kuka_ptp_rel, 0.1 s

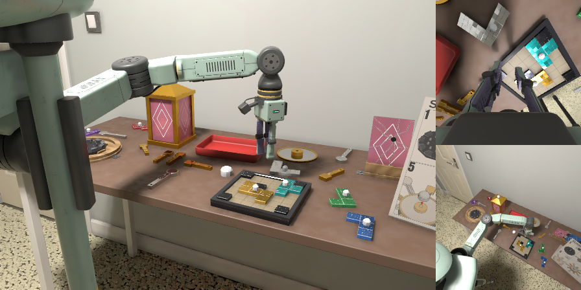R joints 15 100 86 79 80 96 155, 563 -486 99, 0 0 -100, -94 -35 0, 27. Torso joints 579. Base. Camera -371 -394 451, 94 5 -34, 5 -100 -1

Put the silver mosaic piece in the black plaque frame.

PTP_REL {A1 -0.03, A2 -0.04, A3 0.01, A4 -0.05, A5 0.00, A6 -0.02, A7 0.08}
SET_base({forward 1.1, left 0.4, turn_left -0.08})
